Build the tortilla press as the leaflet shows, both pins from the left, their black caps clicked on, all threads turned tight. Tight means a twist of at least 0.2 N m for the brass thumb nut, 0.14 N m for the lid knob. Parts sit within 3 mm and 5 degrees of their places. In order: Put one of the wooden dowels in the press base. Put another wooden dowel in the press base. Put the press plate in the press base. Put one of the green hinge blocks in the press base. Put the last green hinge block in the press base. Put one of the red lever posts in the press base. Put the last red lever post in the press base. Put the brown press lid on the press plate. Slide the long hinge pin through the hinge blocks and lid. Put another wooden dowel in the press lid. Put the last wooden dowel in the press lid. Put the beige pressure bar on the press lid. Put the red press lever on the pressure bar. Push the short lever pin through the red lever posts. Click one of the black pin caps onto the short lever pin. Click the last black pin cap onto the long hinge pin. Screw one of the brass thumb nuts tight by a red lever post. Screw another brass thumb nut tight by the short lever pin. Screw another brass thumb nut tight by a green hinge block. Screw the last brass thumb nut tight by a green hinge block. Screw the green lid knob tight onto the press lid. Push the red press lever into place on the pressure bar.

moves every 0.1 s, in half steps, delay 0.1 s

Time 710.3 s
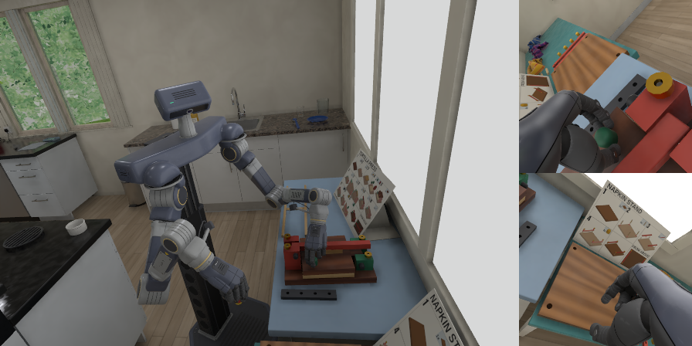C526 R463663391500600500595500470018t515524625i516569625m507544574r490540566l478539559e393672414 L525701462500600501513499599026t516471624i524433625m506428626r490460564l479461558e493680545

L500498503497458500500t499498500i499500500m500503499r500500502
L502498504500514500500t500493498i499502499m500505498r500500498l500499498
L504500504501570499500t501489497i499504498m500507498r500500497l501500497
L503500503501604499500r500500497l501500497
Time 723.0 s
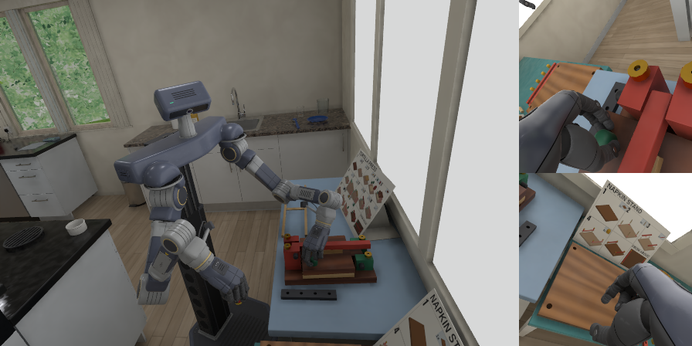C526 R463663391500600500595500470018t515524625i516569625m507544574r490540566l478539559e393672414 L525701462500600501573500568017t520465624i523434625m506431626r490460561l479460555e506669540

L503498497500526500500t497504500m500498499
L497498500500448500500i501500500e484534540
L496500504500410500500i500501500m500501500
L496498507500404500500t496502501i500502501m500503501r500500503l500501502
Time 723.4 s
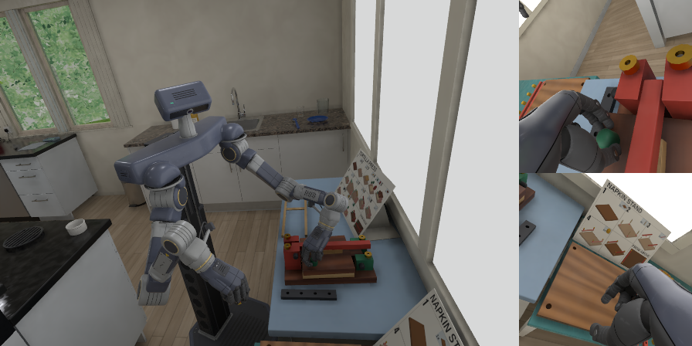C526 R463663391500600500595500470018t515524625i516569625m507544574r490540566l478539559e394672414 L526700461500600500574499567024t518470624i524433625m506429624r490460563l479460557e509664537

L497498506500404500500i500503501
L499498501500410500500i500504500m500499500
L501500501499442499500t499498499i500501499m500502499
L503500503499486499500t500493498i499503499m500505498r500500499l501500499
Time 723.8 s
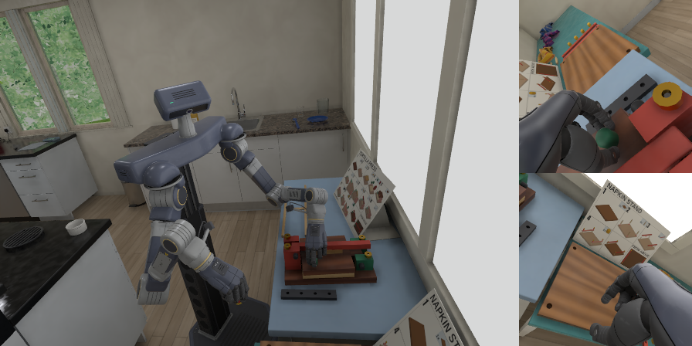C526 R463663391500600500595500470018t515524625i516569625m507544574r490540566l478539559e393672414 L525700461500600500517500599024t515471625i524435626m506428626r490460566l478461559e497677547

L503500503500538500500t501489497i499504499m500507498r500500497l501500497
L502500504501576501500t501490497
L502500504500594500500i499506498r500500497
L500500503500600500500t498495499i499505499m500504499l501500499
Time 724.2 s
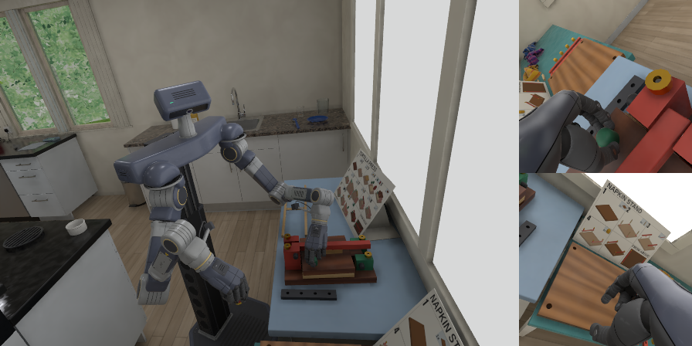C526 R463663391500600500595500470018t515524625i516569625m507544574r490540566l478539559e394672414 L525701462500600500556499583018t519466623i524435625m506430625r490460563l479461556e504671543

L500498500500600500500t497499500i500501500m500501500r500500501l501500500
L500496500499592501500t497503501i500497501m500499500l500500501
L499496499499558501500t497503500i500496500m500498500
L499496499499524501500t498503500i500496500m500497500
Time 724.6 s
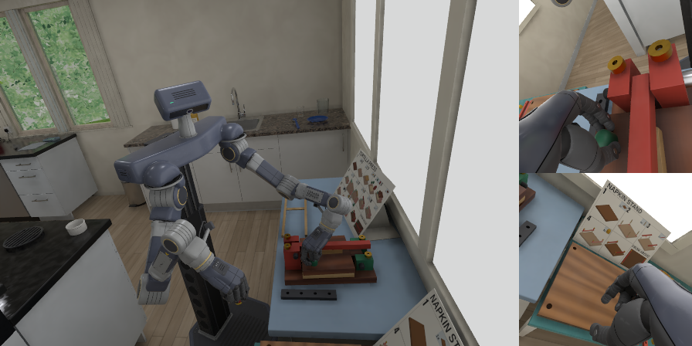C526 R463663391500600500595500470018t515524625i516569625m507544574r490540566l478539559e393672414 L526701462500600500593499537022t519469624i524434626m506429625r490460563l479461557e511658531

Lm500499500
Lm500502500
Lt499499500m500504500
hold
